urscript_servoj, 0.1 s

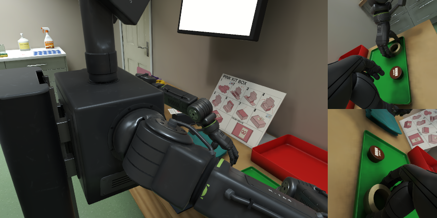R joints 62 57 -92 101 82 -32 -20, 477 -184 777, 0 0 -100, 51 86 0, 53, tips 13 4 105, 17 67 106, 3 71 106, -11 63 102, -23 65 91. L joints 72 37 -90 115 58 -52 24, 444 1 878, 0 0 -100, -50 87 0, 61, tips 12 -3 105, 18 -76 106, 3 -76 105, -11 -77 102, -23 -78 91. Torso joints 703. Base. Camera -79 -489 1379, 46 79 -40, 86 -50 0
servoj([1.0822, 1.0010, -1.6084, 1.7610, 1.4345, -0.5617, -0.3576]) # right
rq_move(88) # right
set_thumb([0.013, 0.004, 0.105]) # right
set_index([0.017, 0.067, 0.106]) # right
set_middle([0.003, 0.071, 0.106]) # right
set_ring([-0.011, 0.063, 0.102]) # right
set_little([-0.023, 0.065, 0.091]) # right
servoj([1.2562, 0.6427, -1.5678, 2.0078, 1.0167, -0.9053, 0.4182]) # left
rq_move(63) # left
set_thumb([0.012, -0.003, 0.105]) # left
set_index([0.018, -0.076, 0.106]) # left
set_middle([0.003, -0.076, 0.105]) # left
set_ring([-0.011, -0.077, 0.102]) # left
set_little([-0.023, -0.078, 0.091]) # left
set_torso([0.703])
set_base([0.000, 0.000, 0.0000])

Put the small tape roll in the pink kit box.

servoj([1.0849, 1.0032, -1.6071, 1.7648, 1.4348, -0.5648, -0.3557]) # right
rq_move(139) # right
set_thumb([0.013, 0.011, 0.105]) # right
set_index([0.017, 0.065, 0.105]) # right
set_middle([0.003, 0.069, 0.105]) # right
set_little([-0.023, 0.066, 0.092]) # right
set_thumb([0.013, -0.002, 0.105]) # left
set_index([0.018, -0.077, 0.106]) # left
set_middle([0.004, -0.076, 0.105]) # left
